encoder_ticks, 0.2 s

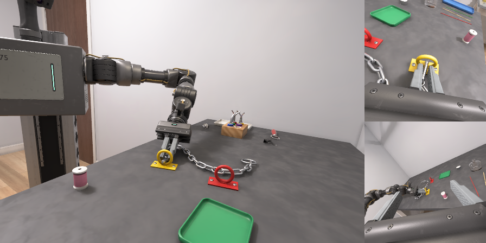R joints 68 39 -49 142 -40 -29 -57, 444 -13 1054, 42 90 -7, 84 -42 -35, 110. L joints 99 92 -117 121 -19 0 -101, 491 416 823, 68 -47 -56, -57 -82 0, 13. Torso joints 575. Camera 956 253 1041, -89 40 -22, 39 92 7
2820,2488,1488,3666,1597,1722,1398,110,3179,3090,711,3427,1835,2046,895,13,575

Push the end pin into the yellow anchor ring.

2819,2489,1489,3666,1597,1722,1397,110,3217,3088,766,3466,1696,1988,944,32,575
